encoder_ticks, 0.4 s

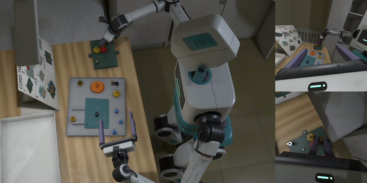R joints 28 77 -30 111 -122 79 59, 472 -475 47, 37 -21 -91, -50 -87 0, 22. L joints 30 45 -14 105 -53 72 -37, 437 108 259, 2 -99 -10, -94 -6 33, 128. Torso joints 308. Base. Camera 491 847 1814, -9 -49 -87, -99 10 5
2363,2926,1708,3314,657,2949,2716,22,2394,2557,1887,3241,1442,2864,1627,128,308,0,0,2048

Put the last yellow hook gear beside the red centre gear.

2368,2928,1712,3317,663,2956,2715,22,2394,2557,1887,3241,1442,2864,1627,128,308,0,0,2048
